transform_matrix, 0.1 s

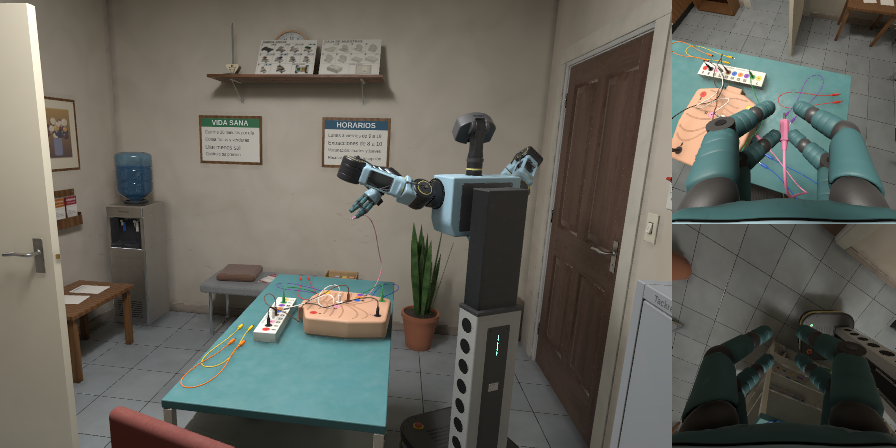R 372 -321 191, -2 -10 -99, -100 0 2, 24, tips 18 -20 131, 19 20 131, -19 20 131, -19 -20 131. L 351 373 385, 17 69 -70, 96 -27 -3, 17, tips 19 17 131, 19 -17 131, -19 -11 131, -19 12 131. Base. Camera -1341 1139 693, 91 -36 -19, -37 -93 2
right matrix: -0.002 -1.000 -0.019 0.372 -0.995 0.004 -0.099 -0.321 0.099 0.019 -0.995 0.191; gripper: 0.024; thumb: 0.018 -0.020 0.131; index: 0.019 0.020 0.131; middle: -0.019 0.020 0.131; ring: -0.019 -0.020 0.131
left matrix: 0.207 0.964 0.169 0.351 0.670 -0.265 0.693 0.373 0.713 -0.030 -0.700 0.385; gripper: 0.017; thumb: 0.019 0.017 0.131; index: 0.019 -0.017 0.131; middle: -0.019 -0.011 0.131; ring: -0.019 0.012 0.131
base: 0.000 0.000 0.000

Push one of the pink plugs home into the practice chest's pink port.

right matrix: -0.002 -1.000 -0.019 0.372 -0.995 0.004 -0.100 -0.321 0.100 0.018 -0.995 0.191; gripper: 0.023
left matrix: 0.356 0.858 0.370 0.365 0.580 -0.513 0.633 0.356 0.733 -0.011 -0.681 0.455; gripper: 0.018; middle: -0.019 0.002 0.126; ring: -0.019 -0.002 0.125
